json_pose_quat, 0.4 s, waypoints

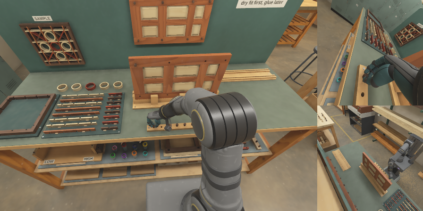R 432 139 884, 1 0 -100, 51 86 0, 5, tips 13 29 104, 20 48 105, 5 46 105. Base. Head -5 48. Camera 18 152 1494, 67 -6 -74, -9 -100 0
{"arm": {"position": [0.432, 0.139, 0.884], "rotation": [0.002, 0.263, 0.965, 0.001], "gripper": 0.005, "thumb": [0.013, 0.029, 0.104], "index": [0.020, 0.048, 0.105], "middle": [0.005, 0.046, 0.105]}, "base": [0.000, 0.000, 0.000], "head": [-0.086, 0.839]}

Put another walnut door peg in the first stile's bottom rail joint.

{"arm": {"position": [0.449, 0.148, 0.909], "rotation": [0.067, 0.220, 0.972, -0.040], "gripper": 0.000, "thumb": [0.013, 0.036, 0.102], "index": [0.019, 0.045, 0.104], "middle": [0.005, 0.043, 0.103]}, "base": [0.000, 0.001, 0.000], "head": [-0.088, 0.839]}
